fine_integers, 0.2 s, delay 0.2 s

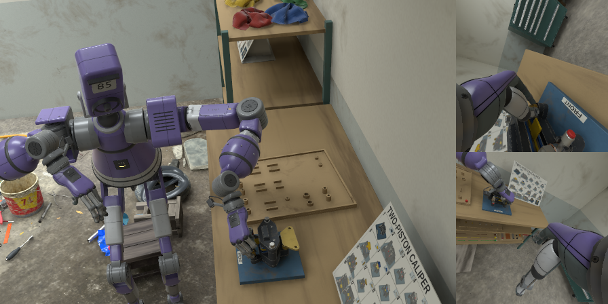R 481 -55 1089, 0 1 -100, 67 74 1, 96, tips 15 -12 123, 21 106 124, 4 106 125, -13 107 122. L 568 397 894, 19 47 -86, -95 29 -5, 1, tips 16 -35 124, 16 -57 125, 7 -44 64, -10 -42 57. Base. Camera 1687 238 2014, -83 8 -55, 15 99 -7
48121,-5456,108931,-11343,-29276,-101,9600,1495,-1204,12306,2111,10565,12424,396,10633,12532,-1254,10668,12163,56806,39693,89419,-15936,21309,3779,60,1552,-3461,12406,1606,-5658,12467,659,-4385,6380,-982,-4194,5672,0,0,0

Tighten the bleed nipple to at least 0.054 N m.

48140,-5447,108920,-11342,-29275,-99,9600,1492,-1201,12307,2112,10562,12425,393,10631,12533,-1256,10666,12164,57073,39871,89384,-21263,17076,5359,467,1559,-3140,12429,1632,-5922,12472,655,-4385,6563,-977,-4124,5706,0,3,-2
